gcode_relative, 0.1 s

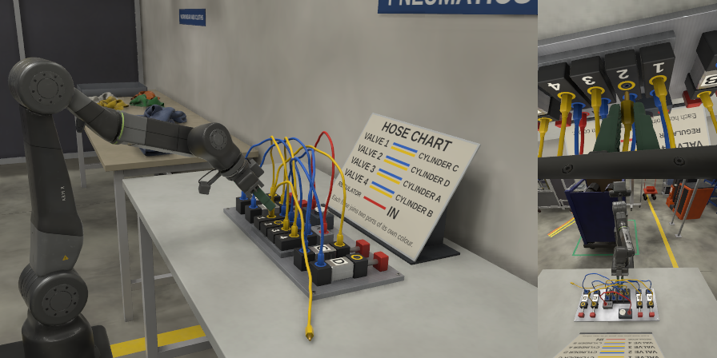R 566 12 107, 65 -2 -76, 8 100 5, 14. Base. Camera 69 -1106 551, 39 87 -30, 92 -40 2

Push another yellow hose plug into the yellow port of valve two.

G91 G1 X6.1 Y0.5 Z-4.3 A-1.5 B-1.3 C1.2 S0.3
